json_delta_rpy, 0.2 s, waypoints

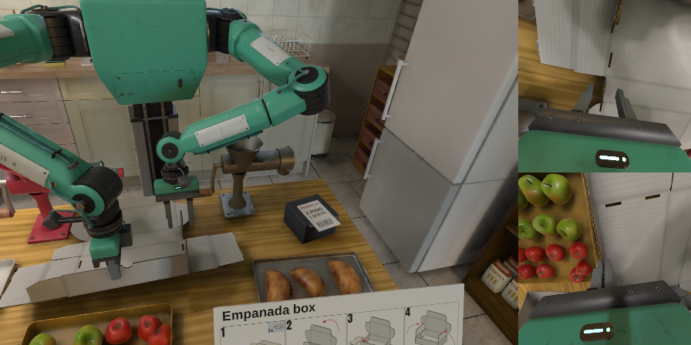R 632 -172 120, 7 -1 -100, -99 8 -7, 2. L 478 -8 80, 29 -2 -96, -9 -100 0, 43. Base. Camera 1157 -93 717, -75 34 -57, 37 93 7

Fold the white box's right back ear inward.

{"right": {"position": {"x": 1.5, "y": 0.0, "z": 19.5}, "rotation": {"roll": -0.3, "pitch": -1.6, "yaw": 0.0}, "grip": 0.00}, "left": {"position": {"x": 2.4, "y": 0.4, "z": 11.4}, "rotation": {"roll": 0.0, "pitch": -3.3, "yaw": 0.0}}, "base": {"forward": 0.0, "left": -0.1, "turn_left": 0.0}}
